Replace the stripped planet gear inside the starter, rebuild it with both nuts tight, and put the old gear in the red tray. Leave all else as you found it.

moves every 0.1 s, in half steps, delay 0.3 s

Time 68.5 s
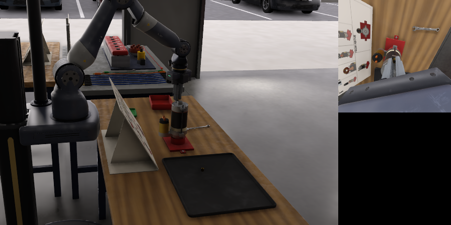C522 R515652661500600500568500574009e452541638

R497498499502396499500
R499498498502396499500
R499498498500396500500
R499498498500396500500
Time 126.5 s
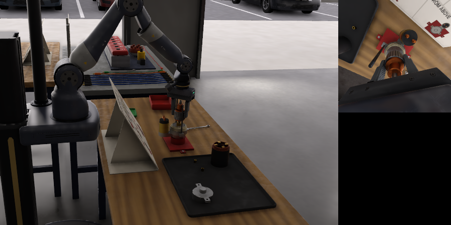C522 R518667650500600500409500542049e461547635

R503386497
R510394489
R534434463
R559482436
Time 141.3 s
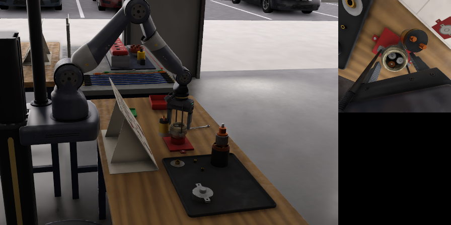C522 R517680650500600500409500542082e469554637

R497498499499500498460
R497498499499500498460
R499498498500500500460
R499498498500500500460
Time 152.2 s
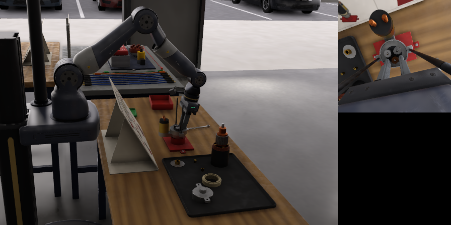C522 R521681651479598495477500597026e476563639

hold
R498498496
hold
hold
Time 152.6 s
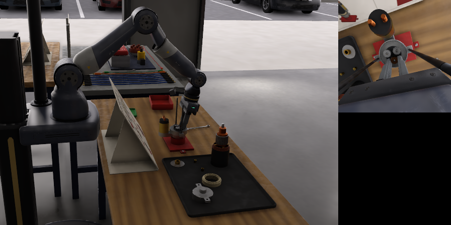C522 R521681651479598495477500597019e476563639

R498484496
R498468496
R498450496
R499434498
R500412500
R499396498
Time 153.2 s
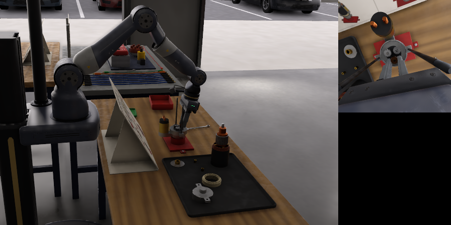C522 R521679651479598495477500597019e475561639

R497388499
R498392495
R500416470
R499446439
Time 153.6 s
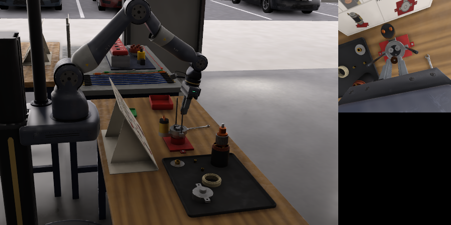C522 R522660651480598495477500597019e468552637

R500482412
R499514400
R499536395
R499546400
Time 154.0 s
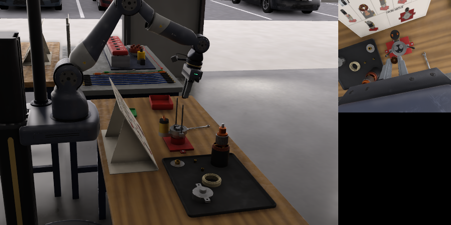C522 R522642644480598495477500597019e460545632

R499554404
R499560409
R499564410
R498564411
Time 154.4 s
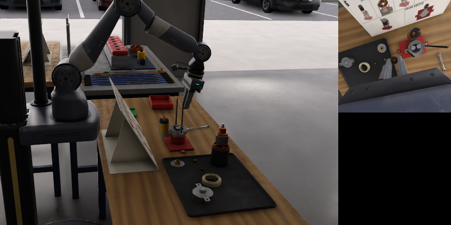C522 R522648622479598495477500597019e462546623

R498564411
R499564410
R500566412
R499568419
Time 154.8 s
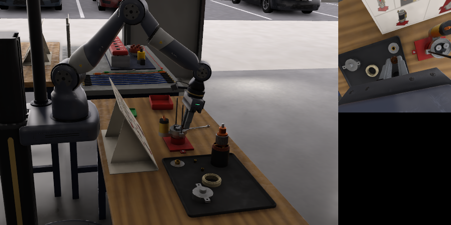C522 R522662602479598495477500597019e469552613

R497576425
R499582435
R499580459
R499572483
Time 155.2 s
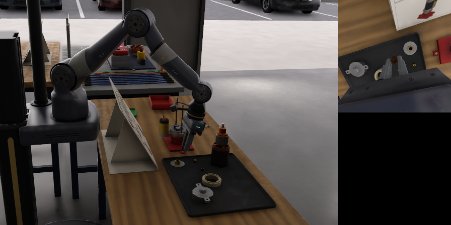C522 R522677583479598495477500597019e475561602

R499552494
R499528498501500497500
R498510501
R496502502500500500510
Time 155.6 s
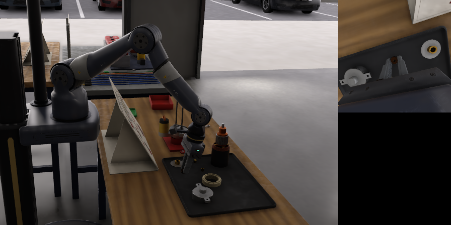C522 R522695574479598495477500597019e481574595

R498498501500500500507
hold
R498498501
hold
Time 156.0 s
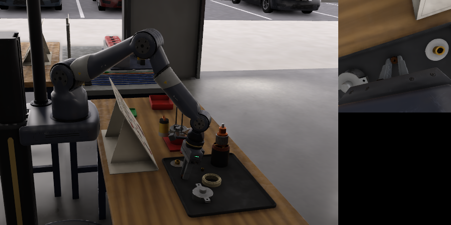C522 R522699573480598495477500597024e482577594

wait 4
R498500501
hold
hold
R498498501
hold
R498482501
R498454501
R491430515
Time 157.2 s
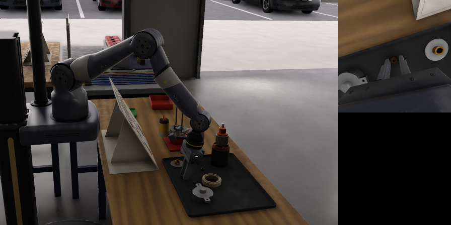C522 R522699574480598495477500597026e482577594

R482420539
R472422561500500500506
R467430574
R463438580
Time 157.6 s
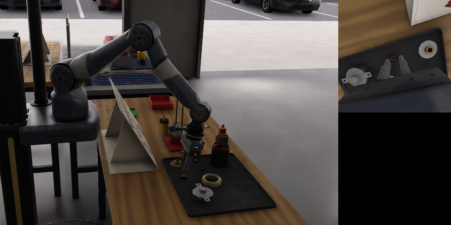C522 R521688576480598495477500597026e479570596

R462440581
R463440580501500502500
R463440580
R463440580
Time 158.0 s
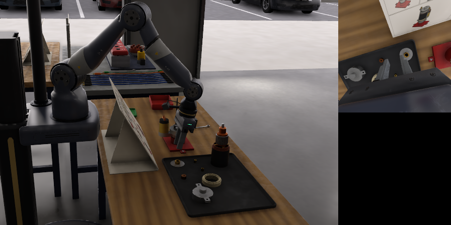C522 R514674592481598495476500597032e470555606

R463440580
R463440580
R463440580
R462446582
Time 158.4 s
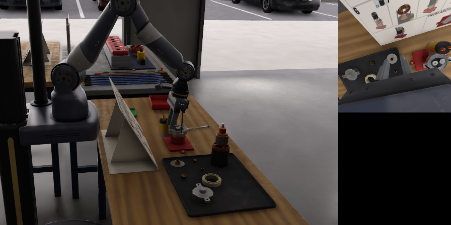C522 R506660610480598495476500597032e460544616

R460454588
R459468590
R458486593
R459500595
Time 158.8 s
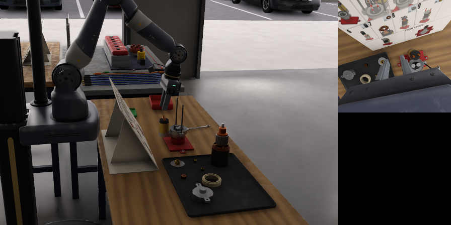C522 R498648628480598495476500597032e448536624

R457506596
R455510597500500500500
R456514594
R459518595
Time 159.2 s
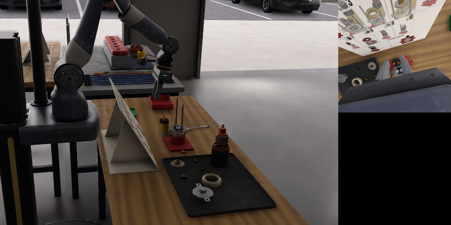C522 R489646649480598495476500597032e440533631

R457518596
R457518596
R457516596
R459516595
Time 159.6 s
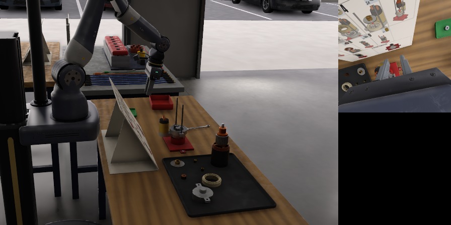C522 R480649670480598494476501597032e438534640

R459516595
R461520594
R460526592
R462540587
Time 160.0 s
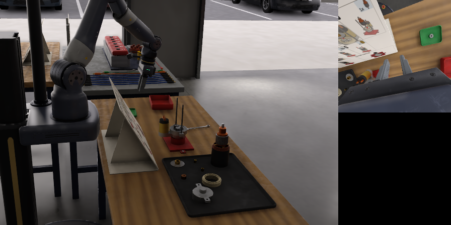C522 R470653691480598495476501597032e438537651

R467558574
R472574565
R474580560
R475584557
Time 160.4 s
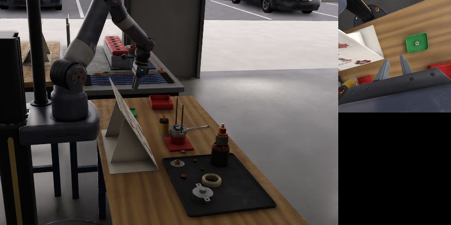C522 R462660711480598495476501597032e437543664

R476584554
R478578549
R480568544500500500500
R487546530
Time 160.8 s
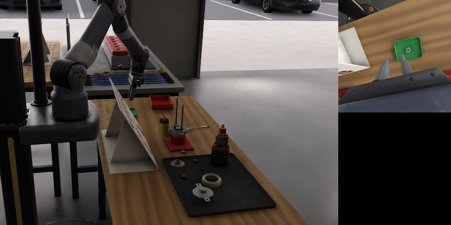C522 R456678725480598495476500597032e439555678

R494520511
hold
hold
R499498498
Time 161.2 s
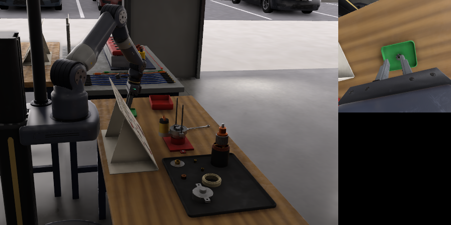C522 R453691733480598494476501597032e440567689

hold
hold
R500498496
hold
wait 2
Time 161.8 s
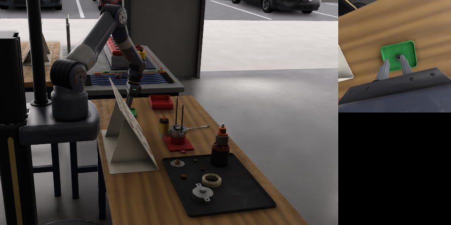C522 R452691733480598495476500597032e440568689

R500498511
R501498522
R500500515
hold
hold
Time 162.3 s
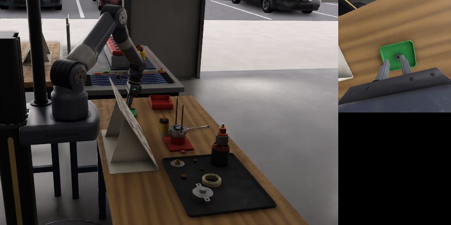C522 R453691735480598495476500597032e440568689

R499518498
R499538498
R499538498
R499526498502500499500
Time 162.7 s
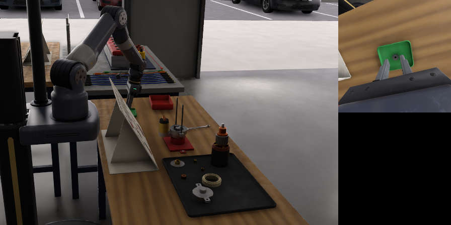C522 R453691736480598495476500597032e440569690

R499514498
hold
hold
R499498498500500500468
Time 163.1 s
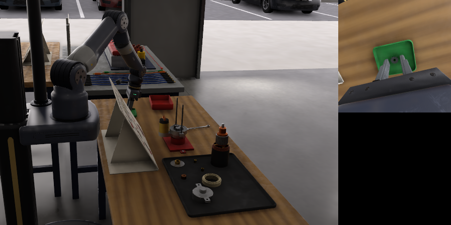C522 R453699736480598495476500597032e441574693

hold
hold
hold
hold
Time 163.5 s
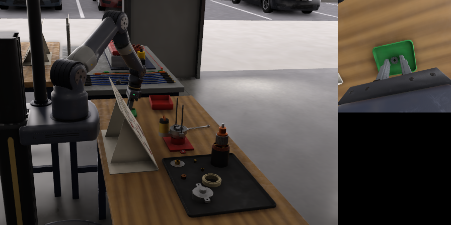C522 R453699736480598495476500597025e441574693

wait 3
R499468498
R504438494
R517424475
R534426454
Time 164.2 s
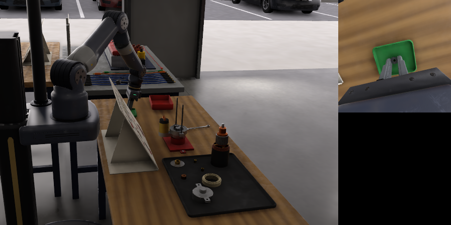C522 R453699736480598495476500597019e441574693

R548434437
R556448429
R559452426
R557452426
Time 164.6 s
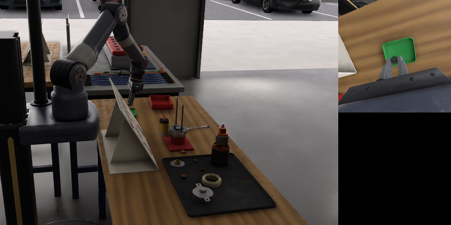C522 R455686733480598495476500597019e441563685

R557450426500500500500
R559450426
R559452426
R559452426
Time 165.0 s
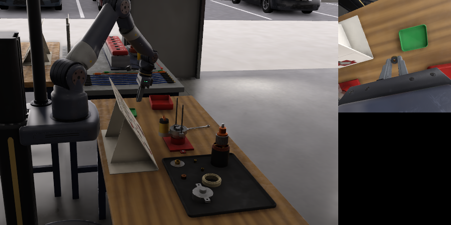C522 R469673715480598495476500597019e445554673

R557452426
R559450426
R559450426
R559452426
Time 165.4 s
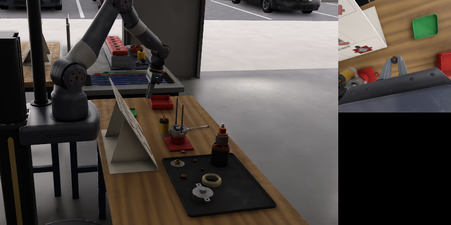C522 R482663700480598496477499597019e449547661

R559452426
R560454423
R561460425
R562468422
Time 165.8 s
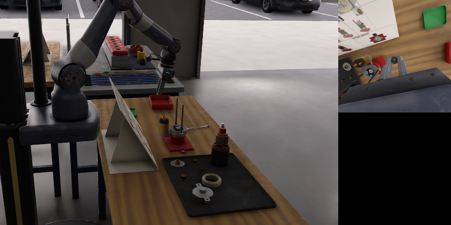C522 R495652683480598496477500597019e451543650

R561474420
R562480422
R553506433500500500500
R542540446
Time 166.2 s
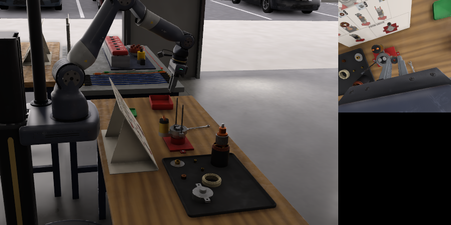C522 R509644667480598495477500597019e454542641

R522574471
R506594489
R497602499
R496602500
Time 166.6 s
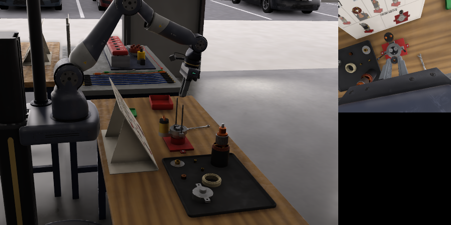C522 R521645652479598496477499597019e461547636

R497590499
R497568499
R497538499
hold
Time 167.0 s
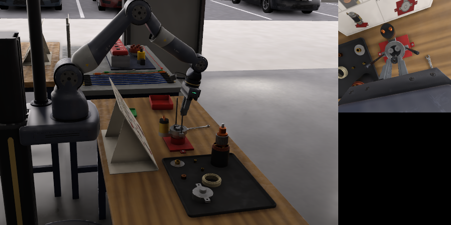C522 R521667651479598495477500597019e471556638

hold
hold
R500500500
R498504501
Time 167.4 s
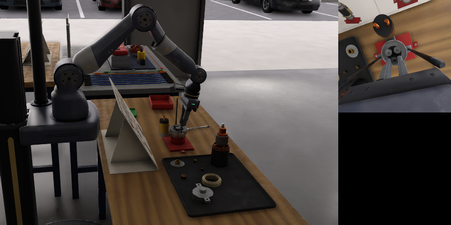C522 R521677651480598495476500597019e474561639

R497506499
R497508499
R499508498
R499508498
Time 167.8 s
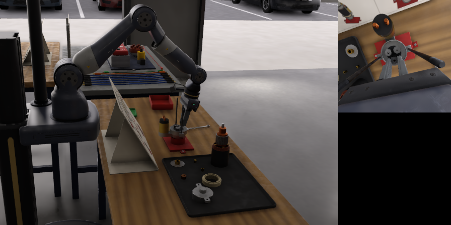C522 R521677651480598495476500597019e475561639

R499510498
R499510498
R499508498
hold
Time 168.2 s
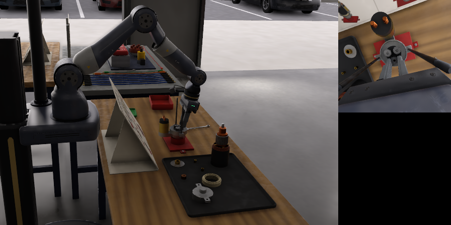C522 R521679651480598495477500597019e476562639

hold
R499498498
hold
hold
hold
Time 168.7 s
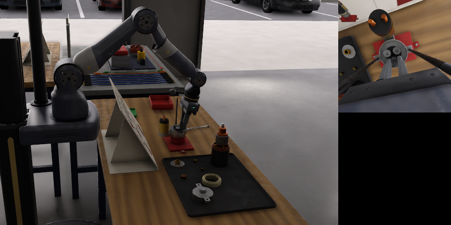C522 R521681651479598495477500597019e476563639

R499498498500500500510
R499498498500500500507
hold
hold
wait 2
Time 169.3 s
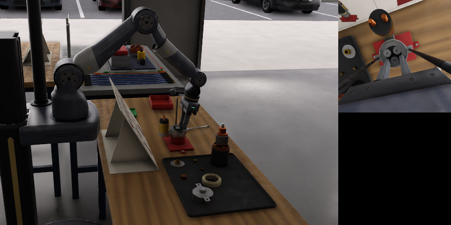C522 R522681651479598495477500597029e476563639

R497468499
R497434499
R497408499
R497396499
R499386498
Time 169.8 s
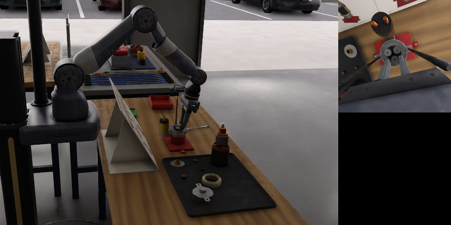C522 R522676651480598495477500597026e475562639

R500392496500498500500
R505404478501490497500
R513422455501484497540
R521464425503478497540
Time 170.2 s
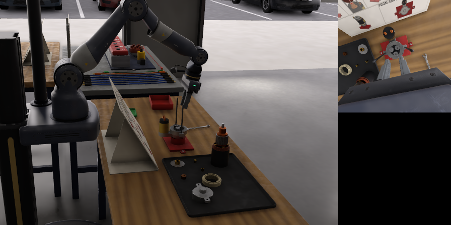C522 R522654651480598495476500597026e466551636

R529504404502474495540
R531520392502472495540
R532520394502472495537
R533520391503472492500
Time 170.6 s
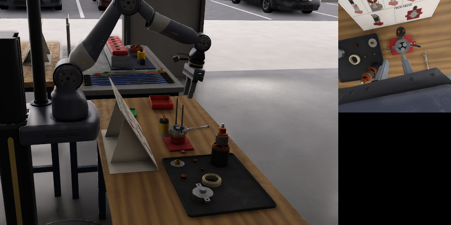C522 R525641639483598494463499593041e460545631

R532520394503472492500
R532520396504472494500
R532520396504472494500
R531522397504474494500
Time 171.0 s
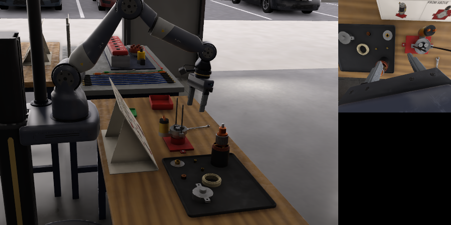C522 R532645618488599493447499585072e464547621

R530526399504474494500
R528542406504472494500
R525560414505472496500
R523572420505472496500
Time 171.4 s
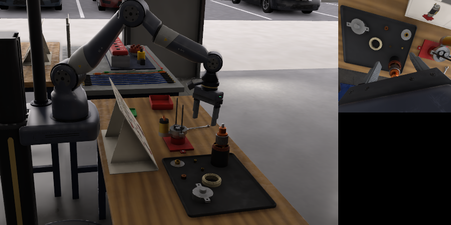C522 R539651592494600495428499570082e469552610

R522578427505474496500
R517588449505476496500
R508598470503480497500
R501590488501488497500
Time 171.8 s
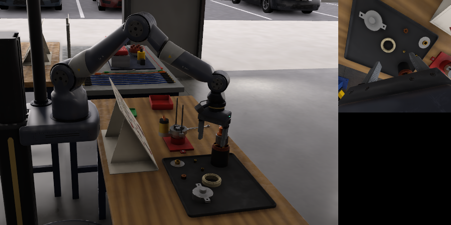C522 R545665574498600498415499553082e475563599

R499574498
R498542501
R498512501
hold
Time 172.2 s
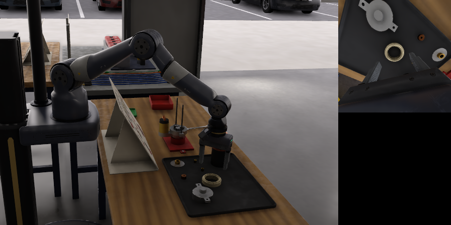C522 R547684568499600500409499542082e482577592

hold
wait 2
R497498503
hold
hold
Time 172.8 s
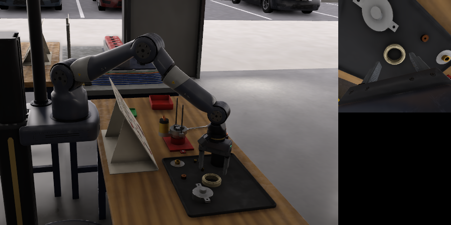C522 R547688568500600500409500543082e483580592

hold
R498514501
R498530501
R497540499
R497540499
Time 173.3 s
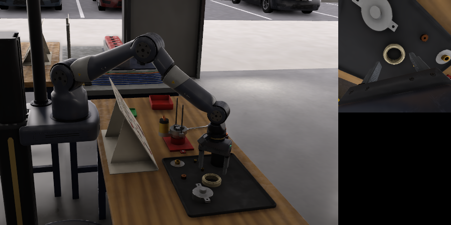C522 R547688568500600500410500543082e483580592

R498532501
R498520501
R500508500
hold
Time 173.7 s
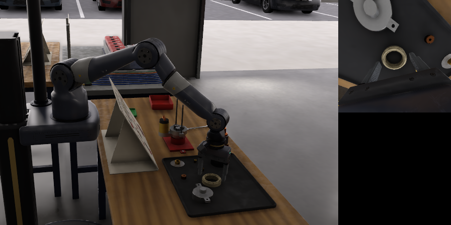C522 R547696568499600500410499543082e485585591

hold
R498498501499500498460
R498498501499500498460
R498498501500500500460
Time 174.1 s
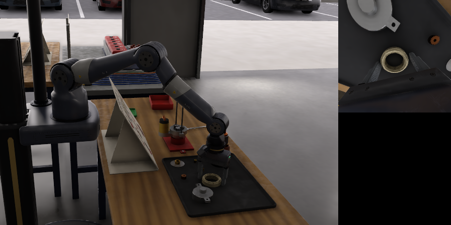C522 R547699568499600500410500543082e486588591

R498498501500500500460
R497498499500500500490
R497498499500500500490
R498498501500500500490
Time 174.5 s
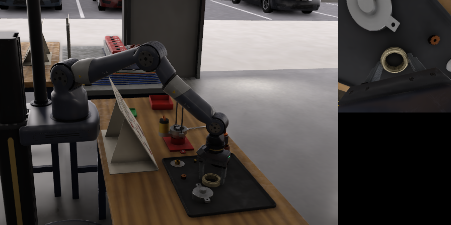C522 R547699568500600500410500543071e486587591

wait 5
R498482501
R498460501
R498432501
R495414504
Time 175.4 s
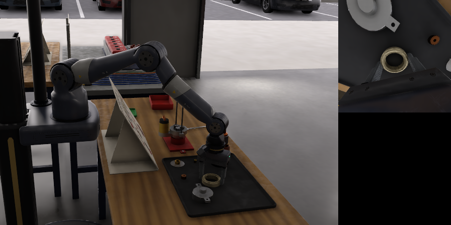C522 R547699568500600500410500543071e486587591

R488410527
R478418554
R472430574
R469440582
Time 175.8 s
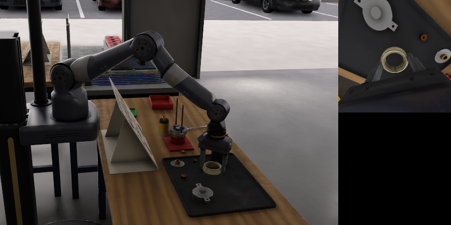C522 R547684569500600500410500543071e482578592

R467446583
R466446585
R466446585
R467446587
